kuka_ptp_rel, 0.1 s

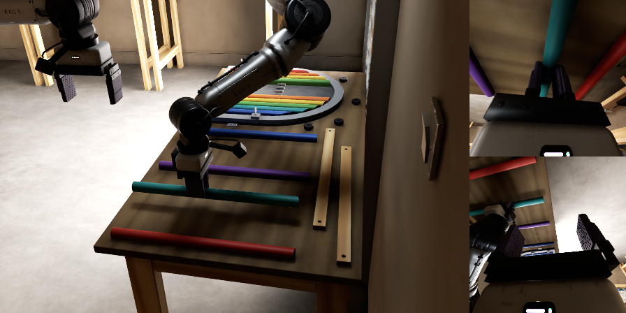R joints 65 7 -85 93 65 -92 84, 443 73 298, 0 0 -100, 0 -100 0, 94. L joints 28 43 -69 92 45 -68 -41, 396 260 60, 0 0 -100, 100 -1 0, 21. Torso joints 618. Base. Camera 1254 589 669, -83 -23 -50, -24 97 -6

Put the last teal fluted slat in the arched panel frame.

R: PTP_REL {A1 -0.05, A2 0.03, A3 -0.02, A4 0.12, A5 0.00, A6 -0.02, A7 0.09}
L: PTP_REL {A1 -1.48, A2 2.01, A3 -0.14, A4 4.06, A5 -0.75, A6 -0.95, A7 2.15}
L: GRIP(0.3)
